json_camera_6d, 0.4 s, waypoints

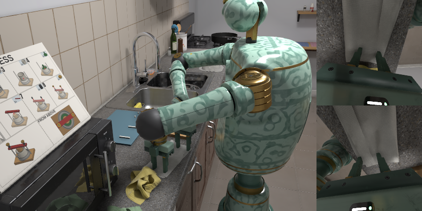R 113 184 1376, 6 92 38, -83 -17 54, 42. L 7 250 1231, 4 92 38, 83 18 -53, 41. Base. Camera 726, -4 -92 -39
{"right": {"position": [0.113, 0.184, 1.376], "rotation": [-0.562, 0.343, -0.753, -0.825, -0.170, 0.539], "gripper": 0.042}, "left": {"position": [0.007, 0.250, 1.231], "rotation": [0.559, -0.337, 0.758, 0.828, 0.177, -0.532], "gripper": 0.041}, "base": [0.000, 0.000, 0.000]}

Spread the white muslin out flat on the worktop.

{"right": {"position": [0.114, 0.183, 1.374], "rotation": [-0.569, 0.343, -0.747, -0.820, -0.173, 0.545], "gripper": 0.042}, "left": {"position": [0.008, 0.250, 1.231], "rotation": [0.557, -0.337, 0.759, 0.829, 0.175, -0.531], "gripper": 0.042}, "base": [0.000, 0.000, 0.000]}
